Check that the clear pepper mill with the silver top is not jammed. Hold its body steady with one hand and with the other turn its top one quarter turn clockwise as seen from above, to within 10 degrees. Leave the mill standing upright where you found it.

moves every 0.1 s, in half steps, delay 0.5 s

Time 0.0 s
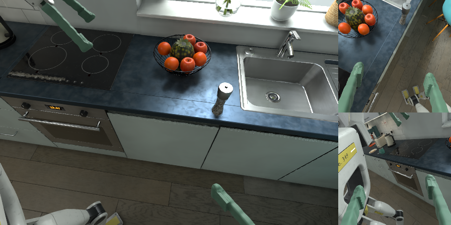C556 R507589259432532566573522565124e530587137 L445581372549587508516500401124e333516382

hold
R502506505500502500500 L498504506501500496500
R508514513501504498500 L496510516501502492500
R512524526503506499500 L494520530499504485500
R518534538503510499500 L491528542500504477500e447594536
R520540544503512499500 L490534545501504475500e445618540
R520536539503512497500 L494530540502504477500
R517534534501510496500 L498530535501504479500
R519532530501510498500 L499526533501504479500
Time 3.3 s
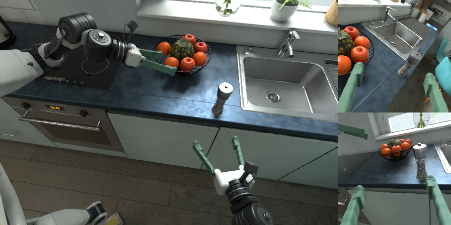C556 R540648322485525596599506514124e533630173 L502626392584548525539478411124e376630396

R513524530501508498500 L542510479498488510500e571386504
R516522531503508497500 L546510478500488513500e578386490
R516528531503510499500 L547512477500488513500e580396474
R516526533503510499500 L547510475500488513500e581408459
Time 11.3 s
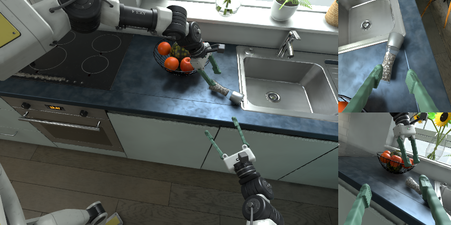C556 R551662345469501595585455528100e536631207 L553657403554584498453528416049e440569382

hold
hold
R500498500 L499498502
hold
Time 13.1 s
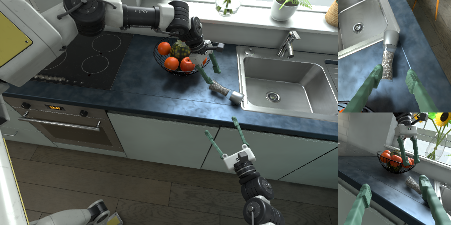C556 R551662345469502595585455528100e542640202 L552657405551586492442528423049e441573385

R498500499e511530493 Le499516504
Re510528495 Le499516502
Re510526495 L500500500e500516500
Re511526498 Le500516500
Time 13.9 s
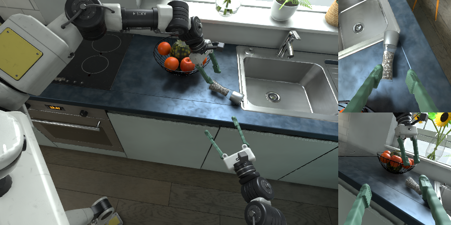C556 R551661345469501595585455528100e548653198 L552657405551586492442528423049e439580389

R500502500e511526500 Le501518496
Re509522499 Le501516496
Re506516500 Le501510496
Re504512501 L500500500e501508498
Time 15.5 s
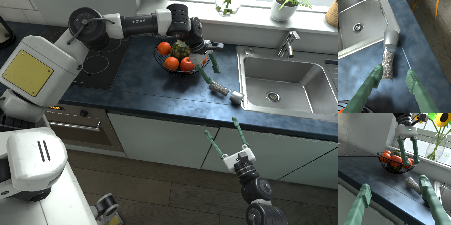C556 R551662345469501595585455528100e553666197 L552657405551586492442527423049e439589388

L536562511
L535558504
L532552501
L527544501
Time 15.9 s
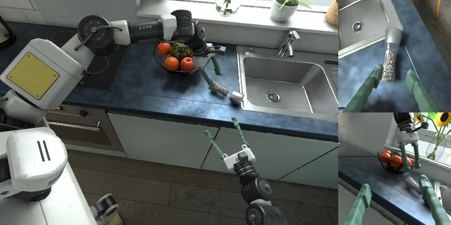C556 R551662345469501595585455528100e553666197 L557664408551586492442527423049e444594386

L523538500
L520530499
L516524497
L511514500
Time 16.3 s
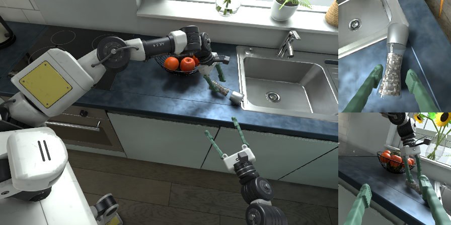C556 R551662345469501595585455528100e553666197 L565678410551586492442527423049e455607379

L506510500
hold
hold
L500500500
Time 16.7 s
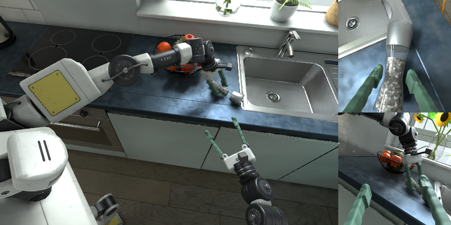C556 R551662345469501595585455528100e553666197 L569685409551586492442527423049e461617373

hold
L500500500500500500460
L500500500500500500460
L500500500500500500460
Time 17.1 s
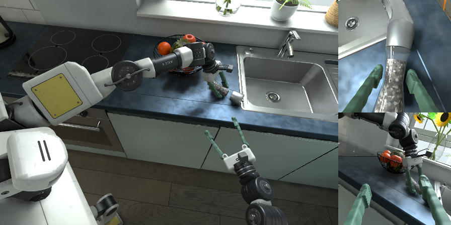C556 R551662345469501595585455528100e553666197 L570687409551586492442527423049e463621371

L500500500500500500460
hold
hold
hold
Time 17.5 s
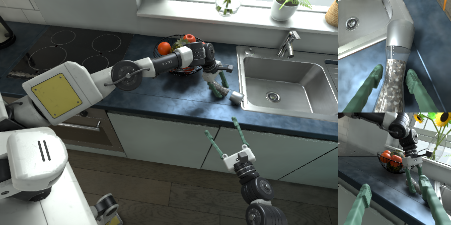C556 R551662345469501595585455528100e553666197 L570687409551586492442527423046e463621371

L500494500
L498486499
L495474496
L491466495
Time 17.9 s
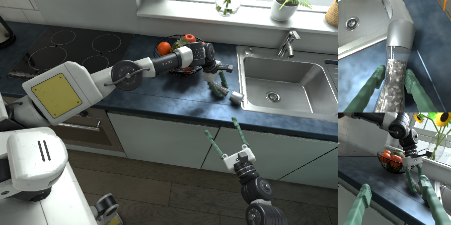C556 R551662345469501595585455528100e553666197 L570687409551586492442528423038e463621371

L488468493
L488478491e486472514
L493488495
L497496497
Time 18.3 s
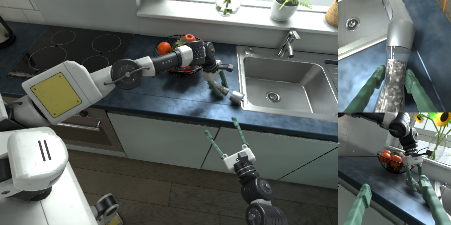C556 R551662345469501595585455528100e553666197 L570685409551586492442528423038e463620371

hold
hold
R497496501501496496500 L497492497498504499500
R497490503503492492500 L492484493496508499500
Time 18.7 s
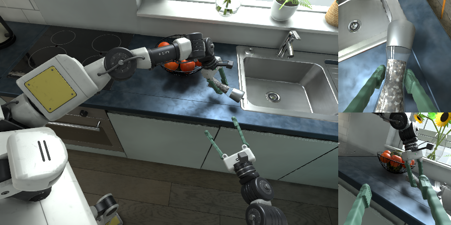C556 R551662345469501595585455528100e553667197 L568680408551586492442528423038e460612374

R493482508505486487500 L483472489492514499500
R488476510507480481500 L474464484490520498500
R487474512508476477500 L467462480488524498500
R487474512507476475500 L461466478485526499500
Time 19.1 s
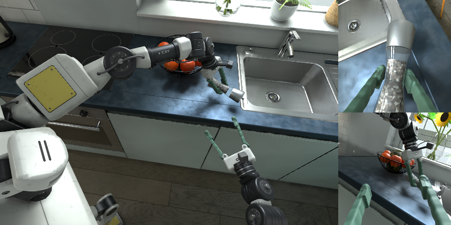C556 R551662345469501595584454528100e553667197 L568679407551586492442527424038e459612375

R486472514507476475500 L459470479485526499500
R486472514508474477500 L457474478487526500500
R484476515508474477500 L452476479487526500500
R484476515509476476500e509428550 L451478478485524499500
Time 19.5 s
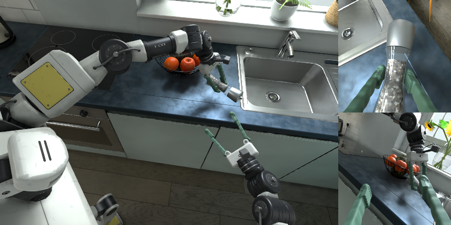C556 R549657347458501591574444536100e556662201 L564673404550584481433524430038e456608378

R484476515509476476500e506420549 L451482478486524497500
R484478515507476475500e499424555 L451484478488526498500
R483480517507476475500e492428559 L448486479487526500500
R482482519509476476500e488432562 L448488479485526499500
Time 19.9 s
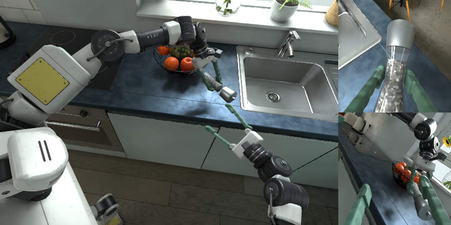C556 R546652350441505581555429544100e559651212 L555667399545581463420519443038e450603384

R480486520509476476500e483438566 L448488479485526499500
R477490522508476477500e476448566 L448492479487524500500
R477492522508476477500 L447492481487524500500
R477498522507476475500 L448494479487526500500
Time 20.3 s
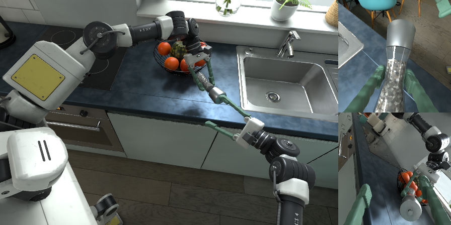C556 R543647353429512569531418547100e560635224 L544663395538576448411515457038e443600390

R480502520508478477500 L453494483487522500500
R483506517507482481500 L461496486490520498500
R488506510504488489500 L472498490494514500500
R494502506503492492500 L484498492496508501500
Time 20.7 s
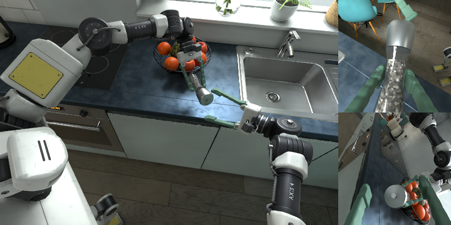C556 R538644358420522556507411545100e556622239 L532661390528570434404513473038e439599393

R497502501 L493498495
hold
L499498502
hold
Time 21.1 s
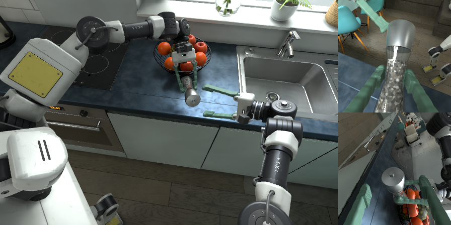C556 R534644362416533544485409539100e548615254 L522660386516564425401512489038e436600396

R497502501
R487506508
R472512513
R456518522
R448522526500500500478
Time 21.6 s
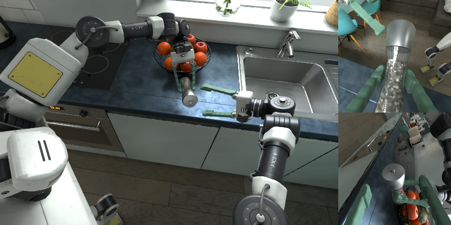C556 R534645362416534543483409538100e547615256 L521660386515563424401512490038e435600396

R451520525
R461516520
R474510512
R485506507
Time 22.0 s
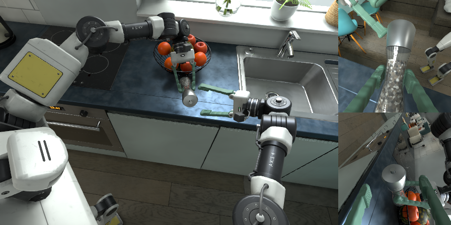C556 R531646364416534543483409538100e547616256 L521660386515563424401512490038e436600396

R492502504
hold
hold
R501500498500500500460
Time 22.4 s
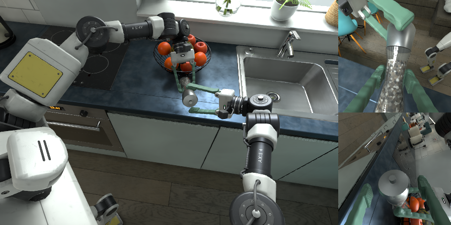C556 R520650369416534543483409538089e546617258 L521660386515563424401512490038e436600396

R501500498500500500460
R500500500500500500460
hold
hold
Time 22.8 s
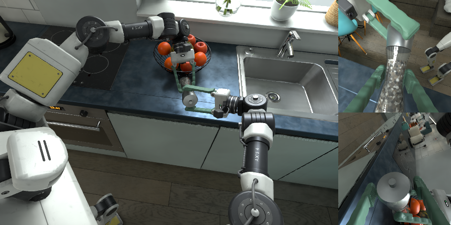C556 R518651370416534543483409538078e546617258 L521660386515563424401512490038e435600396

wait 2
R500500500500500500460
R500500500500500500460
R500500500500500500490
R500500500500500500490
R500500500500500500490
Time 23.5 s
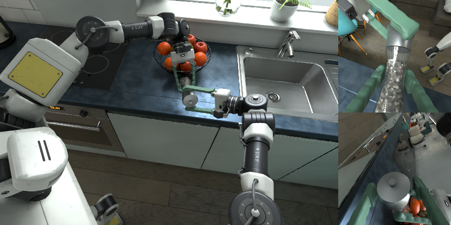C556 R518651370416534543483409538070e546617258 L521660386515563424401512490038e436600396

hold
hold
hold
hold
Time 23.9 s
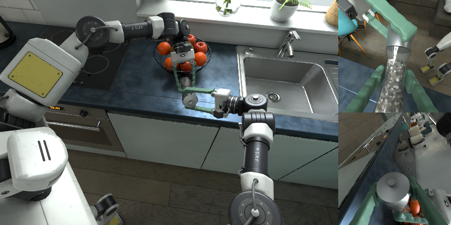C556 R518651370416534543483409538055e546617258 L521660386515563424401512490038e435600396

L500500500500500500532
hold
hold
hold
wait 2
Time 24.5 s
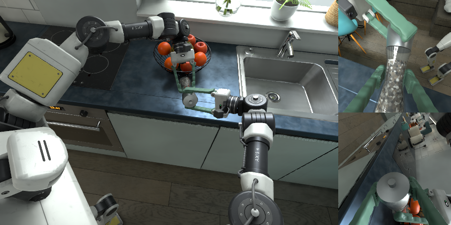C556 R518651370416533543483409538055e546617258 L521660386515563424401512490038e435600396

L499498502500498500530
L498492506498494499500
L498484512495488496500
L497476520491480495500
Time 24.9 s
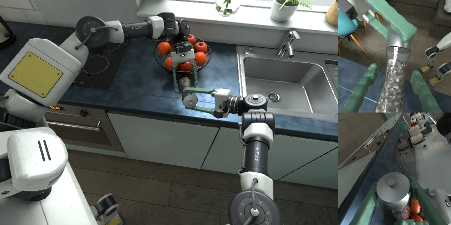C556 R518651370416534542483409539055e546617259 L521660386515563424401512490070e436600396

R502498501500502500500 L495472526489474494500
R506498502497506503500 L494468528489474494500
R513496505491510507500 L493468525490474492500
R523496508486516510500 L491468524490474492500
